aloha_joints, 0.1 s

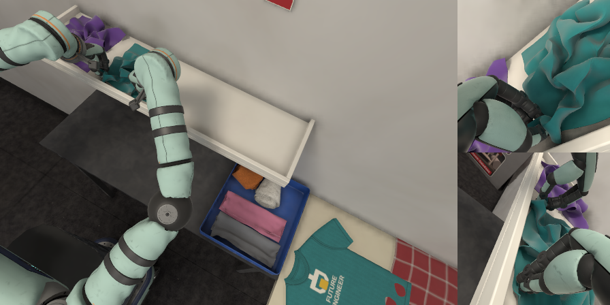R joints 114 44 -61 57 141 -97 1, 599 -60 1214, 8 -1 -100, 33 94 1, 0, tips 11 37 105, 19 39 105, 3 39 105. L joints 122 41 -70 66 121 -123 108, 597 81 1221, -6 -2 -100, -95 -29 7, 0, tips 13 -36 102, 18 -48 104, 4 -47 104. Torso joints 215. Base. Camera 272 -413 1776, 45 11 -89, 45 -89 12
[2.129, 0.714, -1.227, 1.157, 2.116, -2.140, 1.891, 0.00, 0.013, -0.036, 0.102, 0.018, -0.048, 0.104, 0.004, -0.047, 0.104, 1.982, 0.765, -1.070, 0.997, 2.454, -1.687, 0.020, 0.00, 0.011, 0.037, 0.105, 0.019, 0.039, 0.105, 0.003, 0.039, 0.105, 0.215, 0.000, 0.000, 0.000]

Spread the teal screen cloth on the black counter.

[2.134, 0.723, -1.208, 1.162, 2.101, -2.133, 1.850, 0.00, 0.014, -0.045, 0.099, 0.017, -0.040, 0.101, 0.004, -0.045, 0.103, 1.996, 0.779, -1.073, 1.010, 2.441, -1.675, 0.057, 0.00, 0.014, 0.058, 0.097, 0.016, 0.029, 0.100, 0.004, 0.032, 0.102, 0.215, 0.000, 0.000, 0.000]
